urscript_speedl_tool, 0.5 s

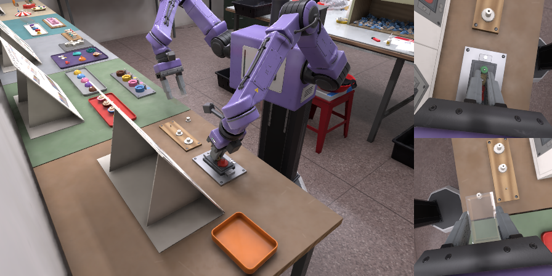R -125 506 1001, 26 89 -37, -81 0 -59, 50. L 21 554 697, -26 90 35, 81 0 59, 12. Base. Camera 601, -1 58 81, 100 2 0

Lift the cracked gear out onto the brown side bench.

speedl(in_tool([0.000, 0.000, 0.000, 0.00, 0.00, 0.00]), a=5) # right
rq_move(147) # right
speedl(in_tool([-0.014, -0.009, -0.082, 0.09, 0.01, -0.19]), a=5) # left
rq_move(255) # left
set_base([0.000, 0.000, 0.000])
